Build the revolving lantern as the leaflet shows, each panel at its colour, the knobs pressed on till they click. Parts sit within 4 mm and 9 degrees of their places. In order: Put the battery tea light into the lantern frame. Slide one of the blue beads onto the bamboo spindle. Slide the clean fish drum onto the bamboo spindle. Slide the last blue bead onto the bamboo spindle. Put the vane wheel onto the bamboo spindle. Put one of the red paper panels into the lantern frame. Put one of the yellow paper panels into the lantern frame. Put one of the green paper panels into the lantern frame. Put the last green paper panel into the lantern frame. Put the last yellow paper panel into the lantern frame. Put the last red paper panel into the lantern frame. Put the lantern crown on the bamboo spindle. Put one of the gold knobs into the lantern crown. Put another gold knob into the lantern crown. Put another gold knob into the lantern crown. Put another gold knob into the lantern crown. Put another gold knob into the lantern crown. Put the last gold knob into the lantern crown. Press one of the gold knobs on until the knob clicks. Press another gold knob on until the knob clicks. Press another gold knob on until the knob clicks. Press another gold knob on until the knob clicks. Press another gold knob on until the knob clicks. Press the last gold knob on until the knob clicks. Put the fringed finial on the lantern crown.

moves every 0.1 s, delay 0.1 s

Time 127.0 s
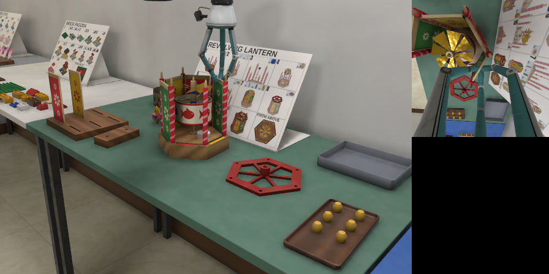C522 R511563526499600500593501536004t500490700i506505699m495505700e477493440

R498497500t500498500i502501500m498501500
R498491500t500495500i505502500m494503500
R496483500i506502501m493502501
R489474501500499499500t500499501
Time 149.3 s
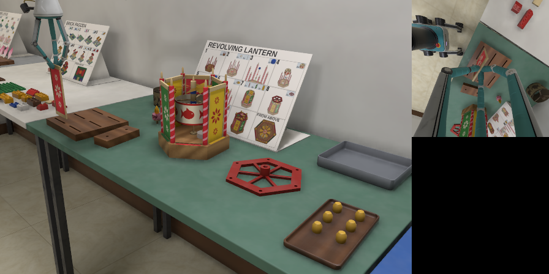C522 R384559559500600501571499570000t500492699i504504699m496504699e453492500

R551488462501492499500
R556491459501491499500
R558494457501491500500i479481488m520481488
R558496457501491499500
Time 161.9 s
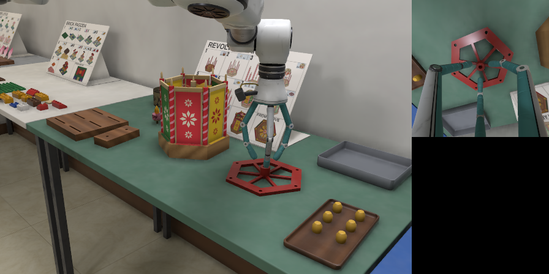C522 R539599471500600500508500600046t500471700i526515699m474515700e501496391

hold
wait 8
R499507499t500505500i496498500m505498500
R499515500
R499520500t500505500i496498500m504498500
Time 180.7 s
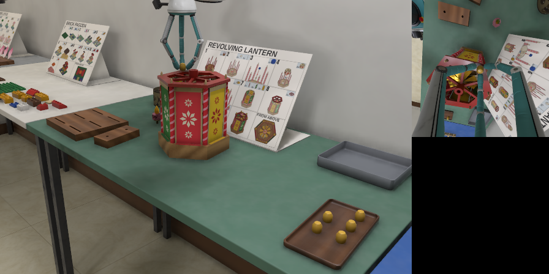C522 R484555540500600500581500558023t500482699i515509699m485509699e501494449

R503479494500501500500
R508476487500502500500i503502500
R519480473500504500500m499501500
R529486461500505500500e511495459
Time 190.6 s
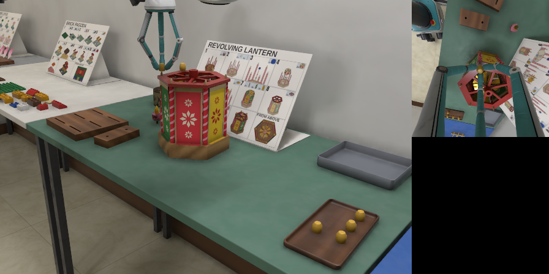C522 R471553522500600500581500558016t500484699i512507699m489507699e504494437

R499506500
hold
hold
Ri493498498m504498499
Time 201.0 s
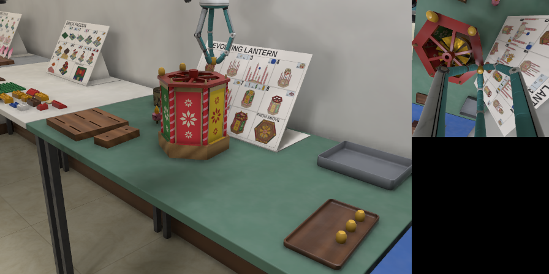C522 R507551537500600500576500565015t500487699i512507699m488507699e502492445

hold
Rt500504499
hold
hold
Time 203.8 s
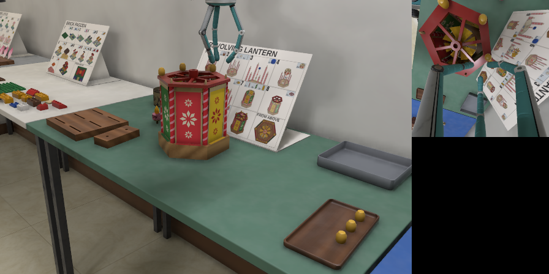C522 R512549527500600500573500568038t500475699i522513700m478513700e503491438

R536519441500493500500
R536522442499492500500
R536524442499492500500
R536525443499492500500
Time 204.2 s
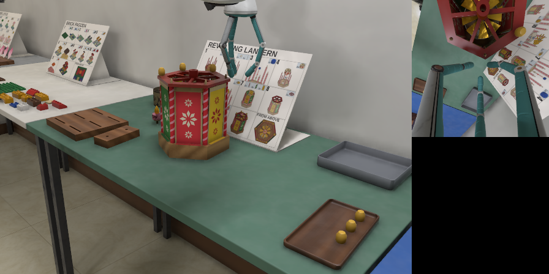C522 R524555508500600500567500574038t500475699i522513700m478513700e505493420

R536526443500493499500
R536526443500493499500
R535526443500493499500
R535525444500493500500
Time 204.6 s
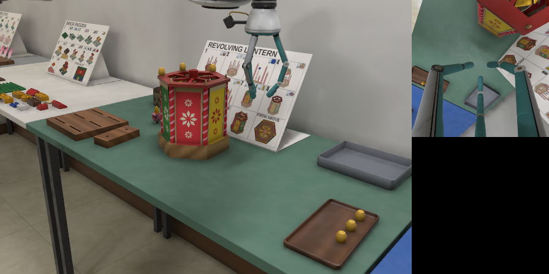C522 R536564490500600500561500579038t500475699i522513700m478513700e504494404

R535526444500493500500
R536526443500492500500
R536526443500492499500
R536525443500492499500
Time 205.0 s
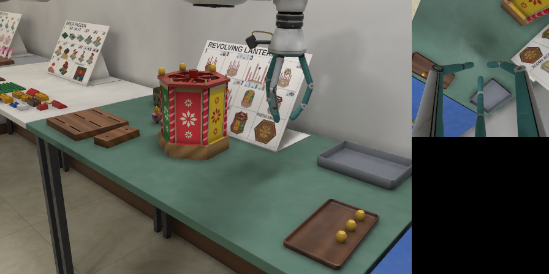C522 R548573471500600500554500584038t500475699i522513700m478513700e501493392

R535526443500493499500
R535526443500493500500e495501486
R535526443500493500500
R535526443500493500500
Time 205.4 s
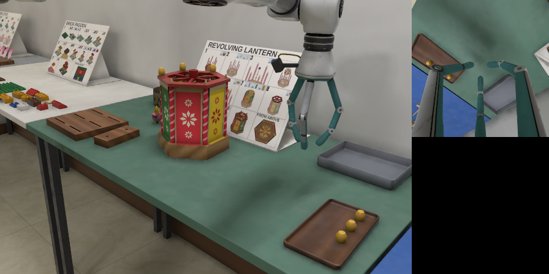C522 R560583452500600500546500589038t500475699i522513700m478513700e499492385

R536526444500493499500
R535526444500493499500
R533527447500493499500
R530527451499493499500
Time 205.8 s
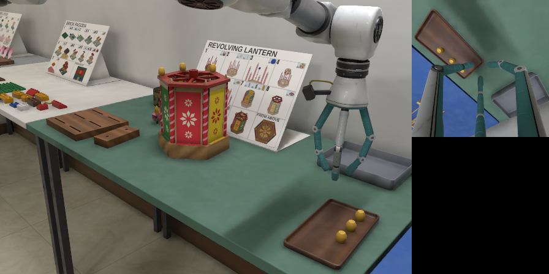C522 R570591436500600500540500592038t500475699i522513700m478513700e498492382

R523523463
R515517474500496499500
R507509486500498499500
hold
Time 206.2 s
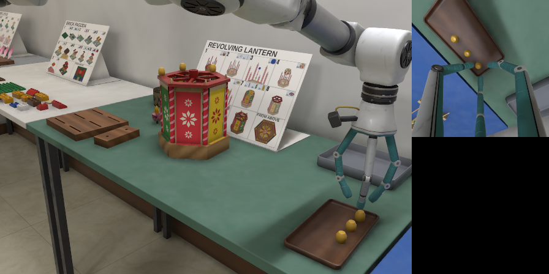C522 R580600422500600500534500594038t500475699i522513700m478513700e499494385

hold
hold
hold
hold
hold
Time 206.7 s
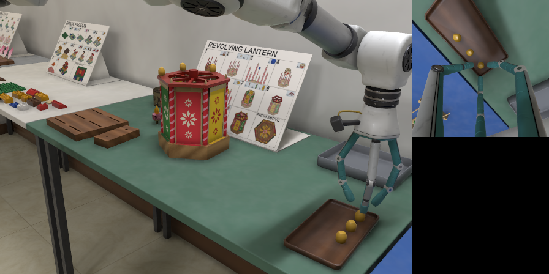C522 R580600421500600500533500594038t500475699i522513700m478513700e499494385

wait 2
R498507500t500504501i496497500m505497500
R497515501
R497520501t500504500i496498500
R498517501t500505498i494497498m506496498
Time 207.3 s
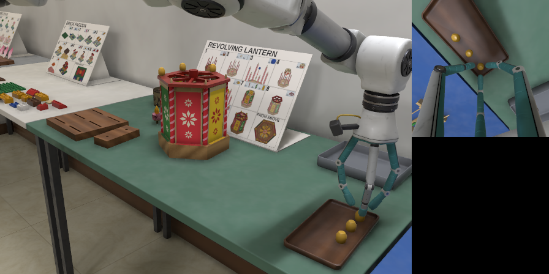C522 R580604421500600500533500594030t500478700i518510700m482511700e499495386

R498510499t500501500i499500500m500499500
Rm499500500
hold
Rm499501500
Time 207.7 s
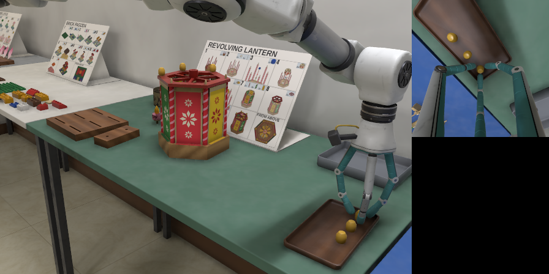C522 R580607421500600500533500594027t500480700i517510699m483509699e500496388

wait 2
Rt500506500i496497500m504498500
hold
Rt500505500i496497500m504498500
Rt500504499i496498499m504498499
R498495500t500507497i493496497m507496497
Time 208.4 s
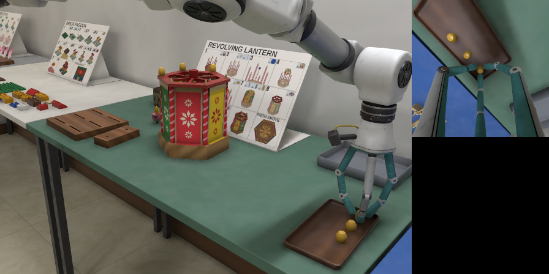C522 R580608421500600500533500594018t500485700i513507700m486508700e500496388

R497489501
R492481505i493496498m507495498
R483473510t500505499
R472467518
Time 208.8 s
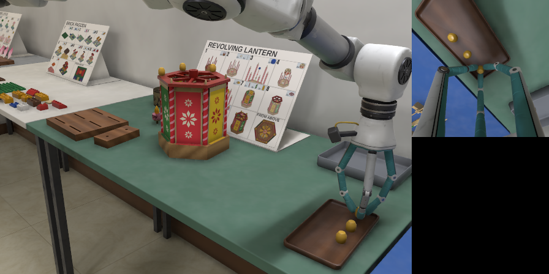C522 R580605422500600500533500594015t500487699i512507699m488508699e500495387

R461465527
R453465534
R449466538
R447467540
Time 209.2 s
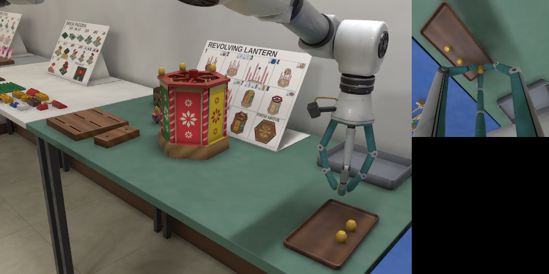C522 R569595430501600500533500594015t500487699i512507699m488507699e496490379

R446469540500500501500
R446470540e497500494
R446470540
R446470540
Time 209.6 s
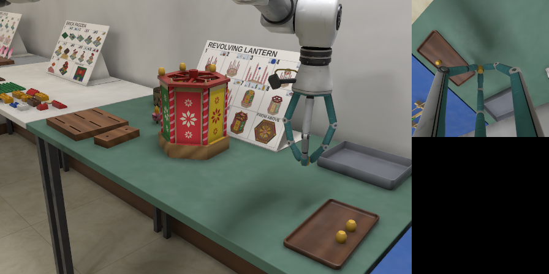C522 R552585443501600500533500594015t500487699i512507699m488507699e494487374

R446470540
R446470541
R446470540
R446470540
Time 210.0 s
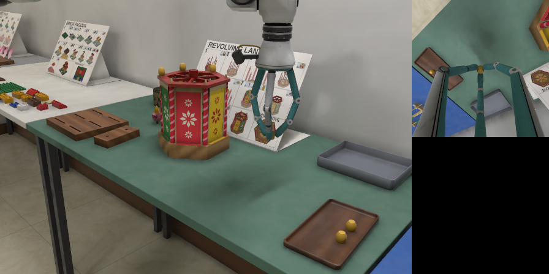C522 R535575457501600500533500594015t500487699i512507699m488507699e494488375

R445470540
R445470540i494495497
R446470540
R446470540
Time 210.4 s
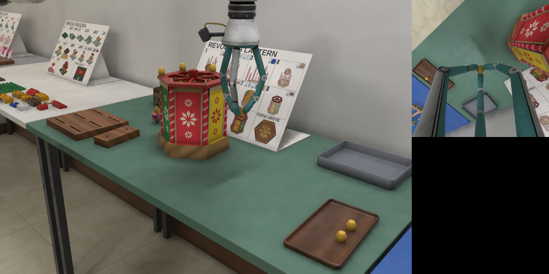C522 R518566470501600500533500594015t500487699i512507699m488507699e497490381

R446471540
R446471540
R446472540
R446475540e511507548
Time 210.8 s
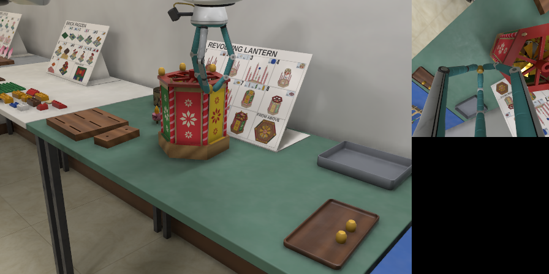C522 R501557484501600500533500594015t500486699i512506699m488507699e502493393

R447480539
R454487533
R465495524
R477500514
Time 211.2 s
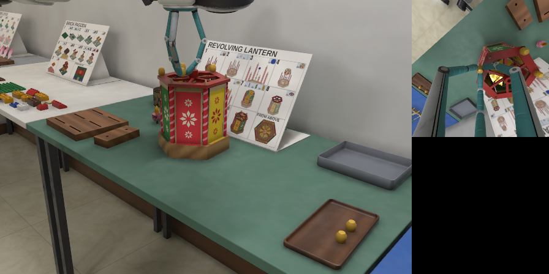C522 R484550497501600500533500594015t500486699i512506699m488507699e505495410

hold
hold
hold
hold
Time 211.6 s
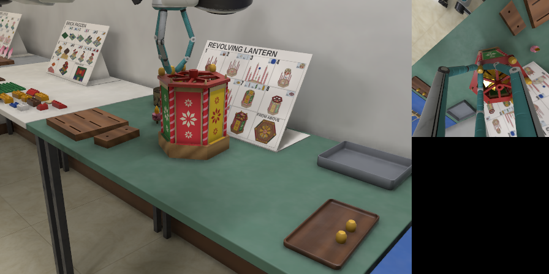C522 R479550501500600500533500594015t500486699i512506699m488507699e505496415

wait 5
R499502500
R499506500
R499509500
R498510500
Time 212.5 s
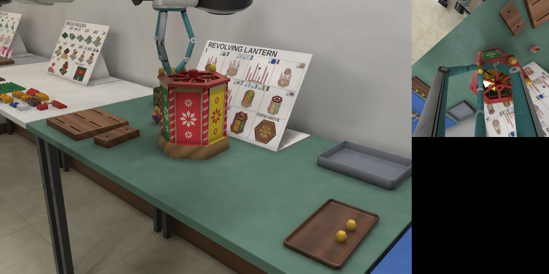C522 R479551501500600500533500594015t500486699i512506699m488507699e505496415

R498510500
R498509499i494496498m507494497
hold
R499502499
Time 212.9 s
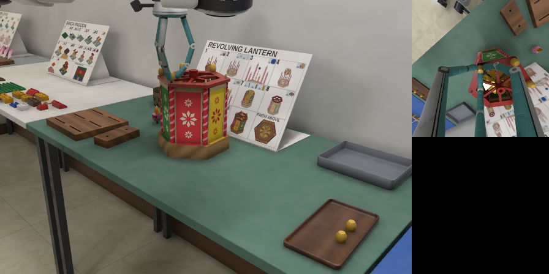C522 R479555501500600500533500594015t500486699i512506699m488507699e505497415

hold
hold
hold
Rt500504499i495497499m505497498
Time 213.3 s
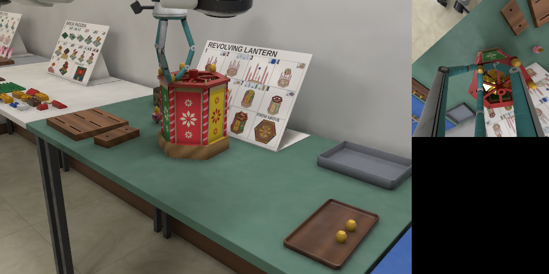C522 R479556501500600500533500594015t500486699i512506699m488507699e505497415

Rt500501500i498499500m502499500
R498498500t500499500i501500500m499500500
Rt500499500i501501500m499500500
Rt500498500i502501500m498501500
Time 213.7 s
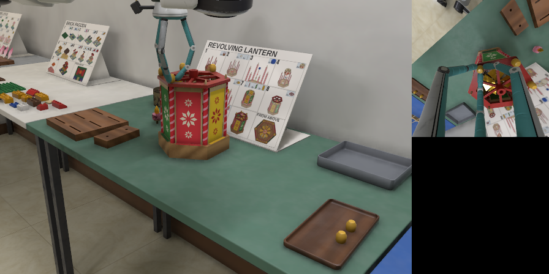C522 R479555501500600500533500594018t500485700i513507699m487507699e505497415

R499498499t500498500i502501500m498501500
R499492499t500494500i505503500m495503500
R500486499t500491500i508505500m492505500
R503479496i506504500
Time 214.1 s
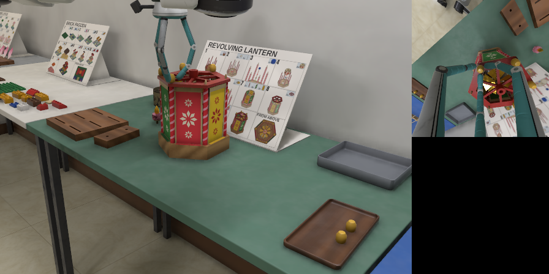C522 R479555501500600500533500594027t500480700i517509699m483510699e505497415

R509477490
R520483480i501501500
R531493469500499500500
R540505461
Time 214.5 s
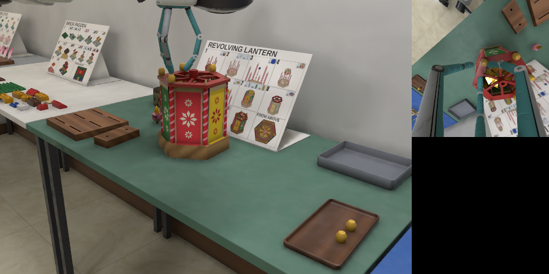C522 R483549497500600500533500594039t500474700i522512700m478513699e505496412

R544514457
R546521456500499500500
R546524455
R546525456500498499500
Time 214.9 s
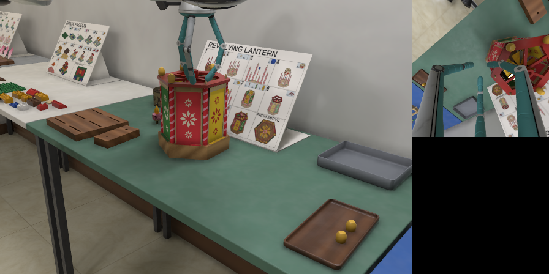C522 R496553485499600500532500595039t500474700i522513700m478513699e502493395

R546525455
R545526455
R545526456500499499500
R545526456e485491470
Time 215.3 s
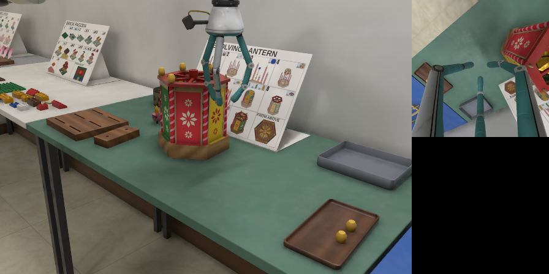C522 R513562469500600500531500595039t500474700i522513700m478513699e497489380

R546526456500498499500e487494476
R546526456e489497480
R545526456
R545526455500499500500
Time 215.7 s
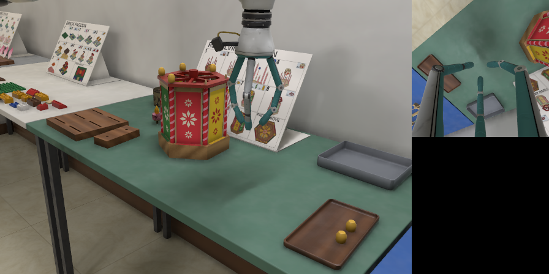C522 R528572454500600500529500596039t500474700i522513700m478513699e492487371

R545526455
R545526455500499499500
R545526456500498499500
R545526456
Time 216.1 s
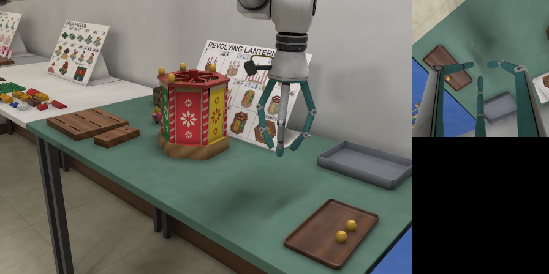C522 R543581440499600500528500596039t500474700i522513700m478513699e490485368

R545526456
R546526456500499499500
R545527457
R542527459500499499500
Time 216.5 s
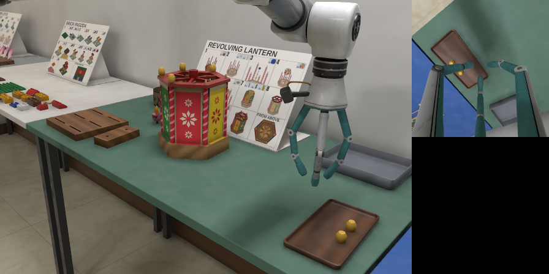C522 R558590425499600500526500596039t500474700i522513700m478513699e490486369

R538526463500499499500
R528522471
R519516480
R509509490
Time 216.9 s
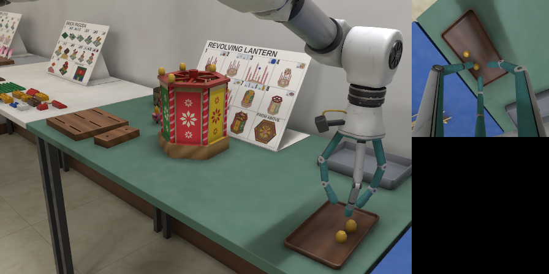C522 R571599414499600500525500597039t500474700i522513700m478513699e494488374

hold
hold
hold
hold
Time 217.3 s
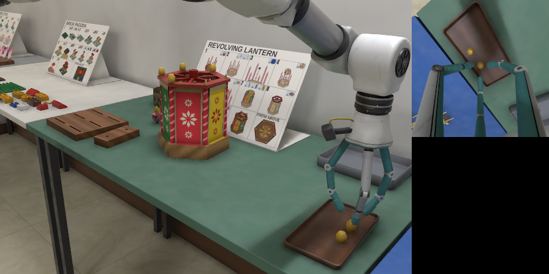C522 R573601412500600500525500597039t500474700i522513700m478513699e495489376

hold
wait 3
R497507500t500506500i495498500m504498500
R497515500
R497519500i496498500m504498500
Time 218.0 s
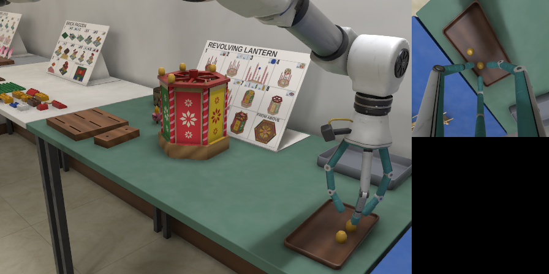C522 R572602412500600500525500597033t500478700i520512700m479512699e495489376

R498516500t500504499i496497499m505497499
R498510499t500500499i499499500m502499500
R498504499t500499500
hold
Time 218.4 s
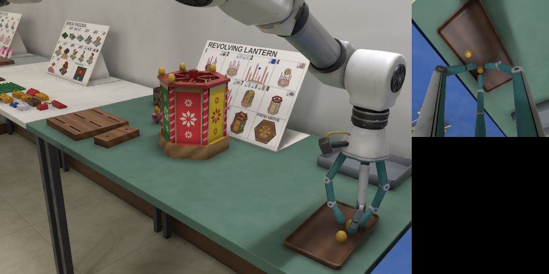C522 R572607412500600500525500597025t500481699i516509699m484510699e496491378

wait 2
Rt500505500i496498500m504497500
hold
Rt500505500i496498500m504498500
Rt500504499i496497499m504498499
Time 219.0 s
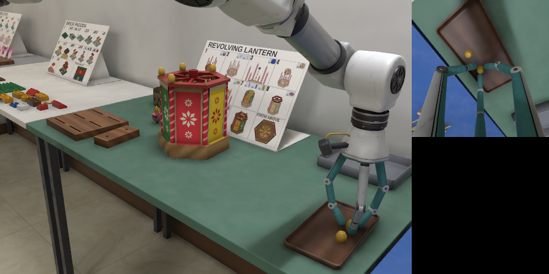C522 R572608412500600500525500597019t500484700i514508699m486508699e496491378

Rt500506498i493496497m507496497
Rt500505498
R498495500t500505499i493496498m507496498
R497488501
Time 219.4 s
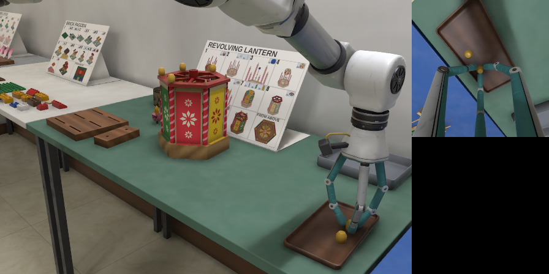C522 R572608412500600500525500597015t500486699i512507699m488507699e496491378

R494480507m506496498e499502496
R489471516t500505498
R482466528
R475463540
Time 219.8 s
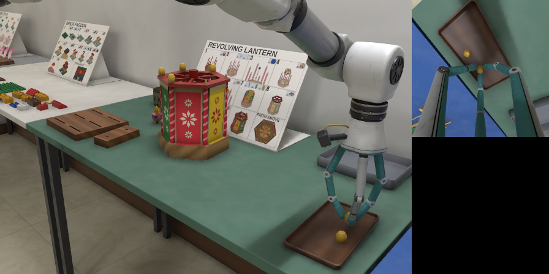C522 R571603414500600500525500597015t500486699i512507699m488507699e495490376

R470463549
R467464554
R466465556
R465466557
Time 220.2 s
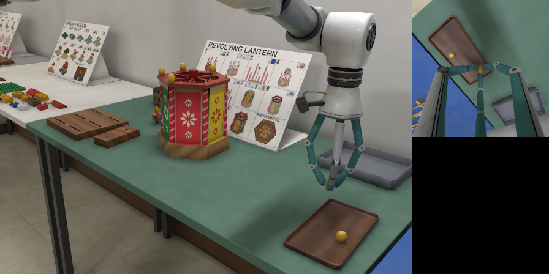C522 R564593426500600500525500597015t500486699i512507699m488507699e493489373

R465467558
R465467558
R466468557
R466468557500499500500
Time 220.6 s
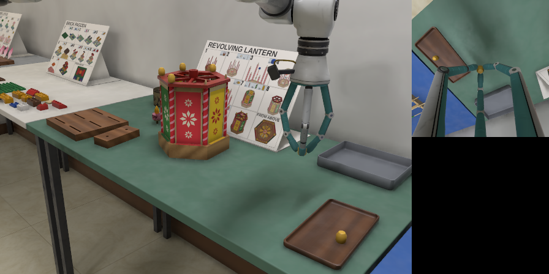C522 R552581448500600500525500597015t500486699i512507699m488507699e495489376

R466467557
R465467558
R465467557
R465468557
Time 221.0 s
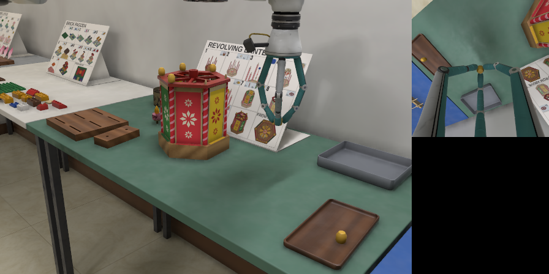C522 R543572465501600500525500597015t500486699i512507699m488507699e499492385

R465467557
R465468558i493496497m506495498
R465468558e510504551
R465469558e507504552
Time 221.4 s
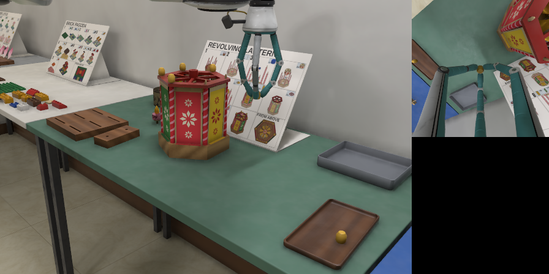C522 R531560486500600500525500597015t500486699i512507699m488507699e503495398

R465471557e505501553
R466476555
R470485548
R477494537
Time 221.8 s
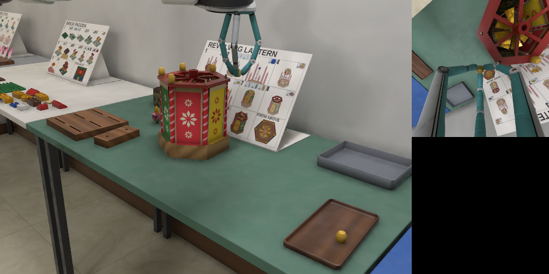C522 R520551505500600500525500597015t500486699i512507699m488507699e505496416

R485499523
hold
hold
hold
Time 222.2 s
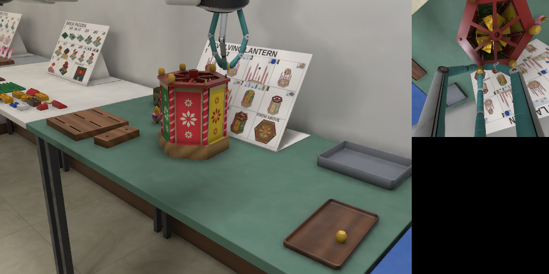C522 R515550515500600500525500597015t500486699i512507699m488507699e505496426

R499499499
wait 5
R499502500
R500506500
R500509500
